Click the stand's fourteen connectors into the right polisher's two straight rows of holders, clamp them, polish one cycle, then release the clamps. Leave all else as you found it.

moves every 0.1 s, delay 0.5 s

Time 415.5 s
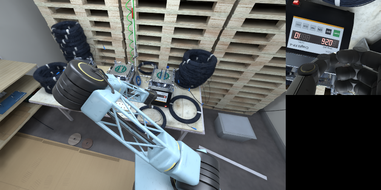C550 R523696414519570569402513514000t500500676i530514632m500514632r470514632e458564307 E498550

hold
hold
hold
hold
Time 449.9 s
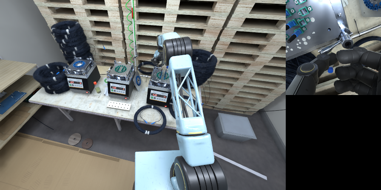C550 R546673493505598520423491563000t500498677i530514632m500514632r470514632e541571369 E498550

R555500477e524484490
R556502477497500500500e524486490
R555502477e525487490
R549510479498500501500e524493494
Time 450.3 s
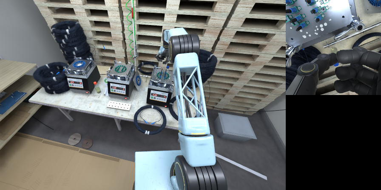C550 R558664490505598518423492563000t500499676i530514632m500514632r470514632e546567367 E498550

R535523484498500501500e518501499
R518530491
R506526496
R501516502
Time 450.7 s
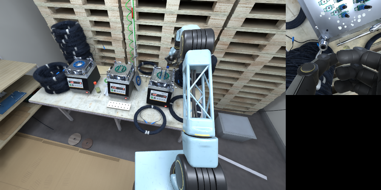C550 R580664481504599515423494563000t500500676i530514632m500514632r470514632e557560363 E498550

R499507511
R496503519
R492501523
R486501522
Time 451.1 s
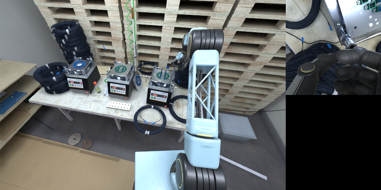C550 R593672475503599513423494563000t500500676i530514632m500514632r470514632e564560362 E498550

R480501521
R475501516
R472501510
R473501504500500500500
